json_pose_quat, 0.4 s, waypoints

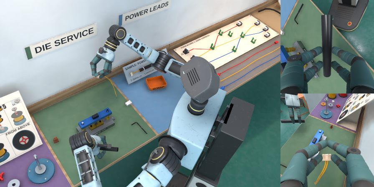R 552 -45 285, 8 72 -69, 100 -4 8, 0, tips 19 -6 131, 19 7 131, -19 16 131, -19 -19 131. L 375 205 113, -11 -46 -88, -34 85 -40, 16, tips 19 16 131, 19 -17 131, -19 -17 131, -19 16 131. Base. Camera 15 743 1284, 23 -60 -76, -89 -45 9
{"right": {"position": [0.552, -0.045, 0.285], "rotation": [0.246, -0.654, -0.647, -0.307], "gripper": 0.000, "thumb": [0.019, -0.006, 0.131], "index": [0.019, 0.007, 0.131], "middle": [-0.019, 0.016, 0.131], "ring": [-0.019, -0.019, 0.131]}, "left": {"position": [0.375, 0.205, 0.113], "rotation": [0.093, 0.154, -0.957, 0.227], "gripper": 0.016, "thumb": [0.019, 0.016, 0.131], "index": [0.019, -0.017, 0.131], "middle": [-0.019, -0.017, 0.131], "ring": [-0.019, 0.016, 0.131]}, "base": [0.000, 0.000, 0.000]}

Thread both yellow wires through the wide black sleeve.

{"right": {"position": [0.507, -0.034, 0.403], "rotation": [0.332, -0.540, -0.650, -0.419], "thumb": [0.019, -0.003, 0.130], "index": [0.019, 0.004, 0.130], "middle": [-0.019, 0.009, 0.129], "ring": [-0.019, -0.012, 0.129]}, "left": {"position": [0.370, 0.158, 0.135], "rotation": [0.057, -0.055, -0.913, 0.400], "gripper": 0.002, "thumb": [0.019, 0.013, 0.130], "index": [0.019, -0.011, 0.129], "middle": [-0.019, -0.011, 0.129], "ring": [-0.019, 0.010, 0.128]}}
